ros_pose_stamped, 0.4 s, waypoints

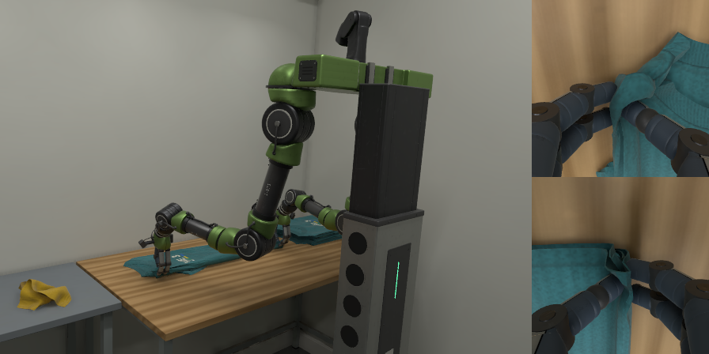R 575 -266 835, 3 0 -100, -99 -12 -3, 0, tips 0 -4 146, 12 12 146, -12 12 146. L 572 342 835, 3 -1 -100, 99 -14 3, 0, tips 0 7 145, 12 -10 147, -12 -10 146. Base. Camera -807 1124 1449, 72 -67 -16, -67 -74 5
right_pose: {position: {x: 0.5751, y: -0.2656, z: 0.8355}, orientation: {x: -0.747, y: 0.664, z: -0.011, w: 0.010}}
right_gripper: {position: 0.0000}
right_thumb: {thumb_x: 0.0000, thumb_y: -0.0042, thumb_z: 0.1455}
right_index: {index_x: 0.0115, index_y: 0.0119, index_z: 0.1464}
right_middle: {middle_x: -0.0115, middle_y: 0.0121, middle_z: 0.1463}
left_pose: {position: {x: 0.5715, y: 0.3424, z: 0.8353}, orientation: {x: 0.755, y: 0.655, z: 0.008, w: 0.013}}
left_gripper: {position: 0.0002}
left_thumb: {thumb_x: 0.0000, thumb_y: 0.0070, thumb_z: 0.1451}
left_index: {index_x: 0.0115, index_y: -0.0103, index_z: 0.1468}
left_middle: {middle_x: -0.0115, middle_y: -0.0102, middle_z: 0.1461}
base: {forward: 0.0000, left: 0.0000, turn_left: 0.000}

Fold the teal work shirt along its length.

right_pose: {position: {x: 0.5596, y: -0.2658, z: 0.8281}, orientation: {x: -0.747, y: 0.664, z: -0.007, w: 0.008}}
right_thumb: {thumb_x: 0.0000, thumb_y: 0.0274, thumb_z: 0.1239}
right_index: {index_x: 0.0115, index_y: -0.0128, index_z: 0.1338}
right_middle: {middle_x: -0.0115, middle_y: -0.0126, middle_z: 0.1338}
left_pose: {position: {x: 0.5557, y: 0.3422, z: 0.8276}, orientation: {x: 0.755, y: 0.655, z: 0.005, w: 0.009}}
left_gripper: {position: 0.0000}
left_thumb: {thumb_x: 0.0000, thumb_y: -0.0243, thumb_z: 0.1245}
left_index: {index_x: 0.0115, index_y: 0.0161, index_z: 0.1329}
left_middle: {middle_x: -0.0115, middle_y: 0.0135, middle_z: 0.1338}
